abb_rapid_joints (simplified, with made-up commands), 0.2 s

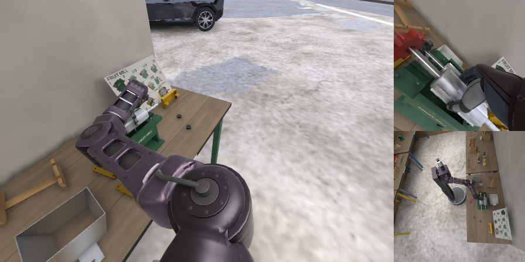R joints 75 16 88 67 -42 -76 -75, 498 -555 205, -4 -4 -100, 97 -24 -3, 44, tips 13 9 104, 18 65 105, 4 65 106, -11 67 103, -23 62 92. Torso joints 760. Base. Head -76 44. Camera 73 -85 685, 18 -70 -69, -97 -25 0
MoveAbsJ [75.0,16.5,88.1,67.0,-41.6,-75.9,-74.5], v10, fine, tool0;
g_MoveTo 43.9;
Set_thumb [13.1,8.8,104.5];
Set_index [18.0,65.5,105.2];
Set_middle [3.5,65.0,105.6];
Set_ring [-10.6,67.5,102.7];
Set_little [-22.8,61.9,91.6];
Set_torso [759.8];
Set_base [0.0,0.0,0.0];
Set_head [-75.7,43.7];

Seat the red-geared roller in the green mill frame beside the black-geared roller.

MoveAbsJ [75.3,16.2,87.8,67.6,-41.8,-76.3,-74.5], v20, fine, tool0;
g_MoveTo 29.2;
Set_thumb [12.9,40.5,97.3];
Set_index [17.5,51.1,102.1];
Set_middle [3.8,53.1,102.5];
Set_ring [-9.8,63.3,101.3];
Set_little [-22.8,61.6,91.6];
